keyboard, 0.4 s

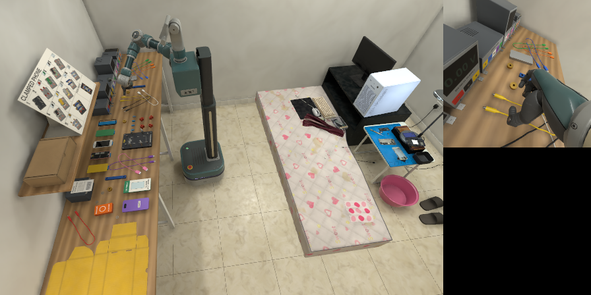R -768 1238 1490, -26 97 0, -7 -2 100, 32, tips 16 13 111, 16 77 109, 6 44 75, -10 40 66, -21 39 60. Base. Camera 1305, -1 80 60, 100 1 0

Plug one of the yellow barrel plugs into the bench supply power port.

> a13 f23 s3 k1 q3 l2 x20 thumb 1 13 0 index 1 -8 0
